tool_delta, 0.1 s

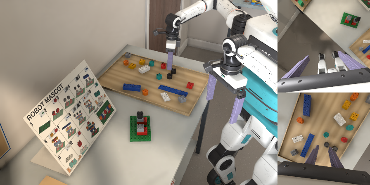R 165 899 1354, 0 100 0, 16 0 99, 42. L 297 724 811, 0 100 0, -42 0 91, 128. Base. Camera 1001, 0 63 78, 100 0 0

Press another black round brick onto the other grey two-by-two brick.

R487544511499499502500 L500500500500500500500 B500500500
